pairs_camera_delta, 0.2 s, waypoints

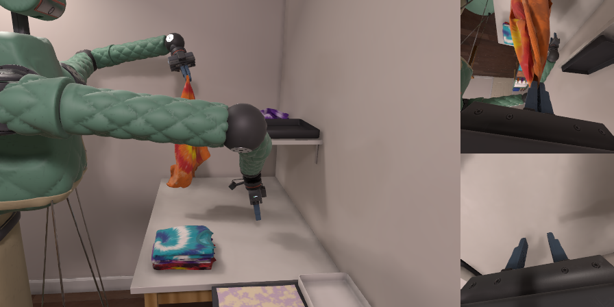R 111 246 1335, 15 94 31, -2 -31 95, 40. L -180 -321 1403, 34 85 -39, 94 -28 20, 3. Base. Camera 1472, 2 -96 -27

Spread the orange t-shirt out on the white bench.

R: position x=+0 y=+0 z=+0 | L: position x=+0 y=+0 z=+0 rotation rx=+0.0 ry=+0.1 rz=+0.0 grip=-2 | base forward=+0 left=+0 turn_left=+0.0
